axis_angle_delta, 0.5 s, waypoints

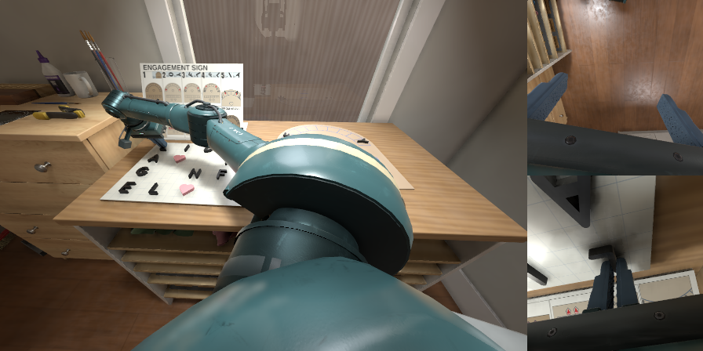R 623 -534 846, 11 -47 -88, 97 26 -2, 6. L 378 175 1136, 0 0 -100, 0 100 0, 110. Base. Head -72 40. Camera 56 -81 1196, 24 -73 -64, -95 -31 0

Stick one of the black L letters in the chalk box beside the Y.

right position: 0.0 0.0 3.8; gripper: 0.0
base: 0.0 0.0 0.0
